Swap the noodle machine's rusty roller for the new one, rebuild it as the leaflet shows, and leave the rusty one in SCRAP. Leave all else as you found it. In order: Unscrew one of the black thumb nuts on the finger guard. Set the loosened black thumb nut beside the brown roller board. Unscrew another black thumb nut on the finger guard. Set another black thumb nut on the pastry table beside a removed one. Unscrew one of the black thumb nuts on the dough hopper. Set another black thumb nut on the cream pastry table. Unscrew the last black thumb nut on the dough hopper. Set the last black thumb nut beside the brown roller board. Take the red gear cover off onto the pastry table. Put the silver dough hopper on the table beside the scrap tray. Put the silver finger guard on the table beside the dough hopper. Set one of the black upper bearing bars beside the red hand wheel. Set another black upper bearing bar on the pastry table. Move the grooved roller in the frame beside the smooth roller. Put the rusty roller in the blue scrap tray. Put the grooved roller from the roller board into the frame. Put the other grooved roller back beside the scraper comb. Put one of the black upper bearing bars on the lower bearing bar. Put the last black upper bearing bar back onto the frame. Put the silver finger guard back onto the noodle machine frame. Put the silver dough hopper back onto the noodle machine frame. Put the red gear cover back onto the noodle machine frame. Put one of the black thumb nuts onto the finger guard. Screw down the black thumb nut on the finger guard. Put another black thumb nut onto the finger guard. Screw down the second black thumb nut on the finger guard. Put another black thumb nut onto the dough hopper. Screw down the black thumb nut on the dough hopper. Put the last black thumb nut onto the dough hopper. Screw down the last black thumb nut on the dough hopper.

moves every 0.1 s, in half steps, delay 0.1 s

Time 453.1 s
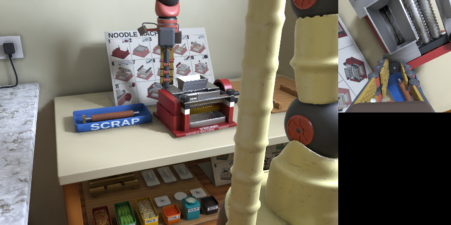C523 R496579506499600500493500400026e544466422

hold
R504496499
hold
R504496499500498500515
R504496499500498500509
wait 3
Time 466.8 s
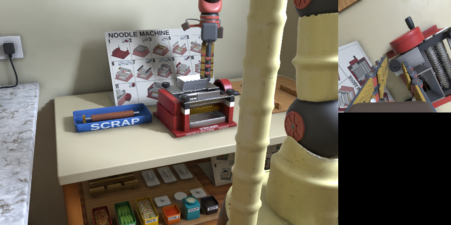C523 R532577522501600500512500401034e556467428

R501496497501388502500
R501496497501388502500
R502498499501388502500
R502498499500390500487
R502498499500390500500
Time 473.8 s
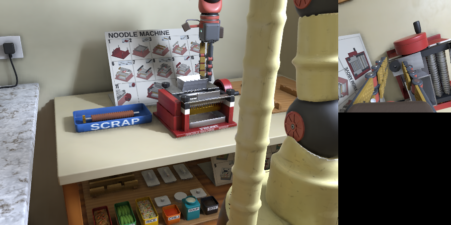C523 R532578522500600500522500402034e556467428

R502496499500388500500
R502498499500388500500
R502498499498388501487
R501496497499388503500
R501496497501396502500
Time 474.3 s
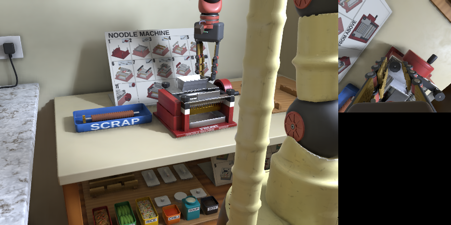C523 R532578522500600500593500462034e556467428

R501496497501432502500
R503498497500478500500
R502496499500538500500
R502496499501584497500
R502496499499608498500
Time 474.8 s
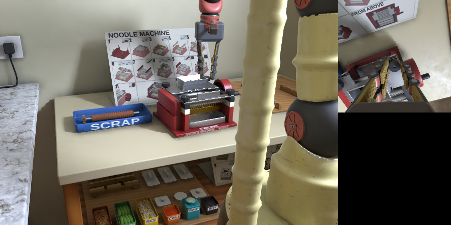C523 R532577522500600500600500501026e556467428

R502498499499612498500
R502496499499612498500
R501496497501612497500
R502496499501610497500
R500496500501610497500
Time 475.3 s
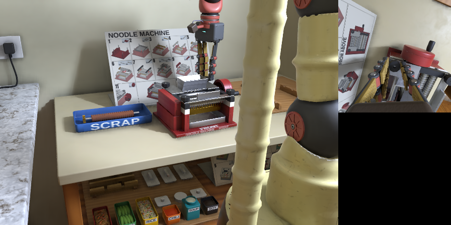C523 R532578522500600500559500419026e556467428

R500496500500612500500
R500496500500612500500
R500496500500612500500
R500496500499612498515
R500498500499612498508
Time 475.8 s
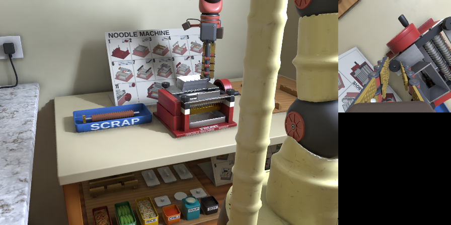C523 R532578522500600500468500405026e556467429

R500498500501604497500
R500498500502568499500
R500496500502522499500
R502496499501462502500
R503496497501418502500
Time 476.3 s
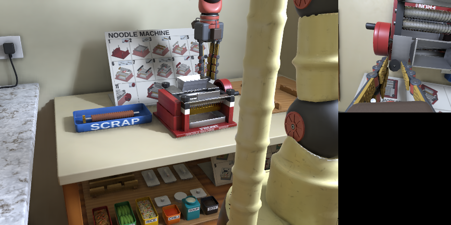C523 R532578522500600500415500447033e556467429

R503498497501394502500
R501498497500388500500
R501496497500388500500
R502496499501388502500
R502496499501388502500
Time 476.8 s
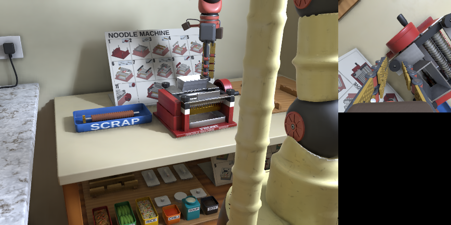C523 R532578522500600500483500401034e556467428

R503498497499388503500
R501498497500388500500
R502496499500390500500
R502496499500390500500
R501496497499388503487
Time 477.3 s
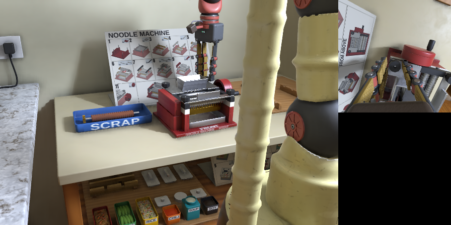C523 R532578522500600500572500430034e556467428

R501498497499388503500
R502498499501396502500
R504496499500432500500
R503496497500470500500
R501496497
